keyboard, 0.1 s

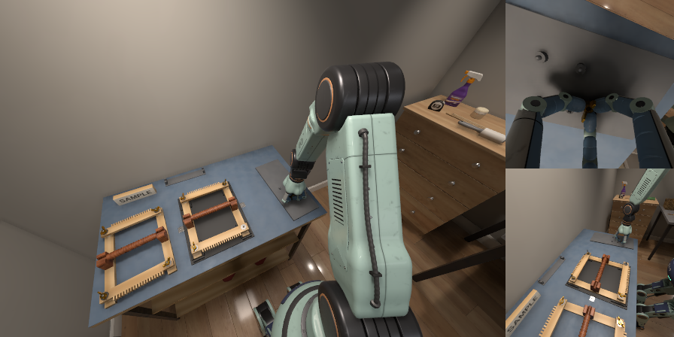R 173 698 447, 0 100 0, 25 0 -97, 11, tips 0 -15 133, 11 7 134, -11 7 133. Base. Camera 710, 0 74 67, 100 0 0

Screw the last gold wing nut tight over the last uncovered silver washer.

> r1 x11 thumb 0 1 -1 index -2 -1 -2 middle 2 -1 -1
